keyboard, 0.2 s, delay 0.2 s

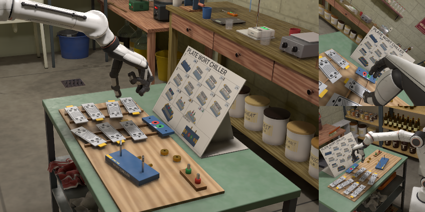R -91 627 1572, -1 100 0, 90 1 44, 62, tips 21 25 176, 33 108 178, 9 108 177, -14 57 94, -31 56 84. Base. Camera 806, 1 40 92, 100 -3 0

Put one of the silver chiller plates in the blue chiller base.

> d5 f24 s1 x1 middle 0 -1 0
